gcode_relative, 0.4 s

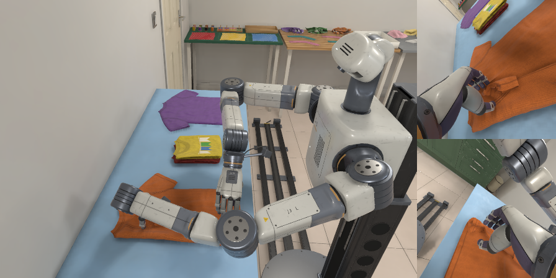R 385 113 103, 0 0 -100, 9 100 0, 40, tips 15 20 124, 21 74 125, 4 74 125, -13 75 122, -28 77 109. L 683 106 28, 3 0 -100, -6 100 0, 44, tips 15 -18 124, 21 -76 126, 4 -76 125, -13 -76 122, -28 -79 109. Base. Camera 426 797 816, 5 -83 -55, -100 -6 1

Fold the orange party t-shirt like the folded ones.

T2 G91 G1 X0.0 Y0.0 Z-5.9 A0.0 B0.0 C0.0 S43.9
